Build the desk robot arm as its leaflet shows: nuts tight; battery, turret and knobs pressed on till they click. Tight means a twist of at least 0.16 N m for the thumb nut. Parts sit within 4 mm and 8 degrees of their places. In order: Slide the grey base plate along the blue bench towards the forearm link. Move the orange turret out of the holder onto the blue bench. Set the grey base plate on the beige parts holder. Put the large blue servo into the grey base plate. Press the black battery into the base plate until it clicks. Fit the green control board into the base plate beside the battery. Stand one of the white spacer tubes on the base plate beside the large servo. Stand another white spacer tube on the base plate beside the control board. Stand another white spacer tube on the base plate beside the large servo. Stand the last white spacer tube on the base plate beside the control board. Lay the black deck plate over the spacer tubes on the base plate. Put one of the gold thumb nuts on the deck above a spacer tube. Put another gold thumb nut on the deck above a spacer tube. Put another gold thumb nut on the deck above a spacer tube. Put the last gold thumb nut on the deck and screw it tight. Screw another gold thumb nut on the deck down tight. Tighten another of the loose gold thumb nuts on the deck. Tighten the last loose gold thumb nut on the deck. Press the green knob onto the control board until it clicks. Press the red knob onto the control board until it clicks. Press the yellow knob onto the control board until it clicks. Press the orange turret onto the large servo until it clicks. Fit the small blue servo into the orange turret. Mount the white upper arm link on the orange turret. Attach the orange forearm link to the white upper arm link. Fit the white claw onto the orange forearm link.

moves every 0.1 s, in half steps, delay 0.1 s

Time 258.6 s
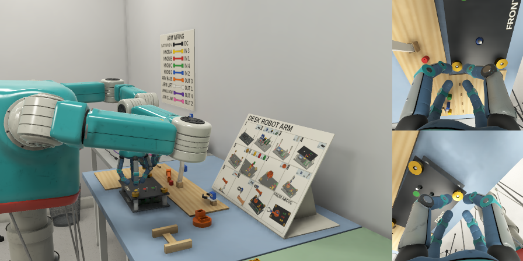C510 R452585517500600500404500473029t500478623i521500623m500521623r479500623e494540458 L456585565500600499455499410029t500521623i521500623m500479623r479500623e415525624

B500500502
B500500514
R498498499 B500500532
L496498503 B500501544
R497498501 B500502544
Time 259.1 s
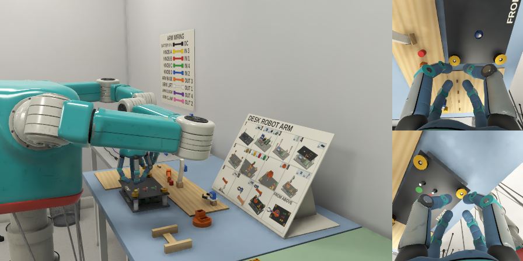C510 R451584520500600500406500467029t500478623i521500623m500521623r479500623e496540463 L453585569500600500461500408029t500521623i521500623m500479623r479500623e410525625

B500504533
R500498500 B500505517
L500496497
hold
hold
